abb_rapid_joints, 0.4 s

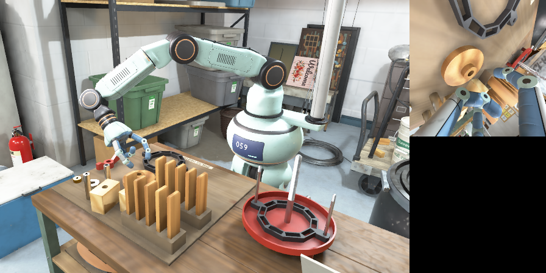R joints 32 65 58 40 87 -138, 551 -162 75, -2 74 -67, -1 67 74, 57, tips 0 28 102, 35 20 147, -36 20 147. Torso joints 320. Base. Camera 1120 529 549, -74 -54 -39, -60 80 4
MoveAbsJ [31.5,65.3,57.8,40.2,86.8,-138.2], vmax, fine, tool0;
g_MoveTo 57.0;
Set_thumb [0.0,27.8,101.6];
Set_index [35.5,20.1,147.0];
Set_middle [-35.5,20.4,147.1];
Set_torso [320.2];
Set_base [0.0,0.0,0.0];

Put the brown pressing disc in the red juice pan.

MoveAbsJ [31.1,70.1,53.9,40.6,86.3,-138.2], vmax, fine, tool0;
g_MoveTo 57.4;
Set_thumb [0.0,27.0,99.0];
Set_index [35.8,20.2,147.0];
Set_middle [-35.9,20.4,147.1];
